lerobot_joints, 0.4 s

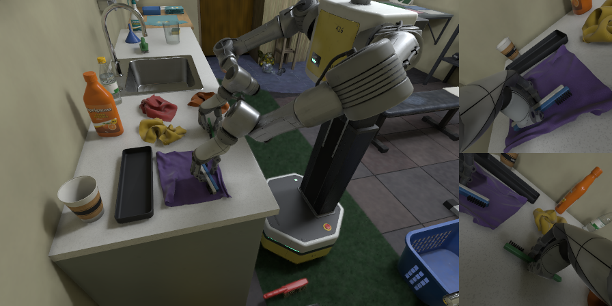R joints 55 34 -77 121 23 -95 97, 562 -35 932, -1 0 -100, 100 -8 -1, 7, tips 16 35 134, 25 58 136, 7 59 136, -11 59 131. L joints 88 58 -121 117 27 -53 117, 632 213 935, 0 1 -100, -100 -9 0, 19, tips 16 -33 134, 25 -68 135, 7 -67 135, -11 -65 132. Torso joints 791. Base. Camera 727 755 1505, -23 -72 -66, -96 28 3
{"right_j1.pos": 54.6, "right_j2.pos": 34.4, "right_j3.pos": -77.1, "right_j4.pos": 120.5, "right_j5.pos": 22.6, "right_j6.pos": -95.4, "right_j7.pos": 97.3, "right_grip.pos": 7, "right_thumb_x.pos": 16.0, "right_thumb_y.pos": 35.2, "right_thumb_z.pos": 134.5, "right_index_x.pos": 25.4, "right_index_y.pos": 57.9, "right_index_z.pos": 135.7, "right_middle_x.pos": 6.8, "right_middle_y.pos": 59.3, "right_middle_z.pos": 135.6, "right_ring_x.pos": -11.3, "right_ring_y.pos": 59.1, "right_ring_z.pos": 131.3, "left_j1.pos": 87.5, "left_j2.pos": 58.4, "left_j3.pos": -121.0, "left_j4.pos": 117.5, "left_j5.pos": 26.8, "left_j6.pos": -53.2, "left_j7.pos": 116.9, "left_grip.pos": 18, "left_thumb_x.pos": 15.6, "left_thumb_y.pos": -32.7, "left_thumb_z.pos": 134.2, "left_index_x.pos": 25.0, "left_index_y.pos": -68.0, "left_index_z.pos": 135.5, "left_middle_x.pos": 6.7, "left_middle_y.pos": -67.2, "left_middle_z.pos": 135.4, "left_ring_x.pos": -11.4, "left_ring_y.pos": -65.3, "left_ring_z.pos": 131.7, "t1.pos": 791.4, "forward.pos": 0.0, "left.pos": 0.0, "turn_left.pos": 0.0}

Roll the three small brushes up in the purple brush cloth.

{"right_j1.pos": 55.0, "right_j2.pos": 34.6, "right_j3.pos": -76.6, "right_j4.pos": 121.3, "right_j5.pos": 23.0, "right_j6.pos": -95.9, "right_j7.pos": 97.0, "right_grip.pos": 0, "right_thumb_x.pos": 16.7, "right_thumb_y.pos": 45.7, "right_thumb_z.pos": 131.6, "right_index_x.pos": 23.6, "right_index_y.pos": 51.3, "right_index_z.pos": 133.8, "right_middle_x.pos": 6.7, "right_middle_y.pos": 58.1, "right_middle_z.pos": 135.2, "right_ring_x.pos": -11.3, "right_ring_y.pos": 58.2, "right_ring_z.pos": 130.8, "left_j1.pos": 88.0, "left_j2.pos": 58.6, "left_j3.pos": -120.9, "left_j4.pos": 117.9, "left_j5.pos": 27.3, "left_j6.pos": -53.4, "left_j7.pos": 116.6, "left_grip.pos": 4, "left_thumb_x.pos": 16.6, "left_thumb_y.pos": -41.7, "left_thumb_z.pos": 131.4, "left_index_x.pos": 24.0, "left_index_y.pos": -63.5, "left_index_z.pos": 134.1, "left_middle_x.pos": 6.7, "left_middle_y.pos": -64.9, "left_middle_z.pos": 134.5, "left_ring_x.pos": -11.4, "left_ring_y.pos": -63.3, "left_ring_z.pos": 130.8, "t1.pos": 791.4, "forward.pos": 0.1, "left.pos": 0.0, "turn_left.pos": 0.0}
